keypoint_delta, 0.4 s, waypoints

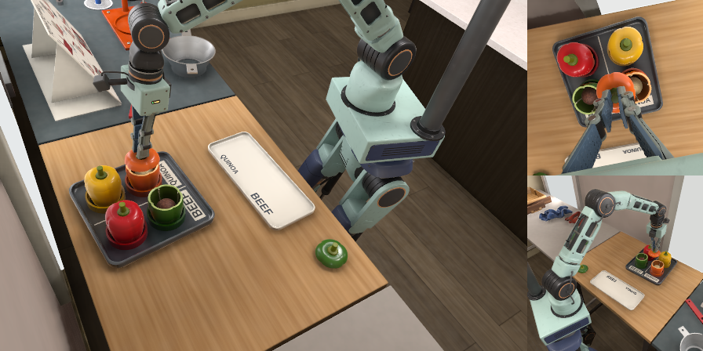R -187 690 698, -11 99 -8, -59 0 81, 11. Base. Camera 872, 9 73 68, 99 -12 0

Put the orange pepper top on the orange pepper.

R487525542497500504503500497 B500500500
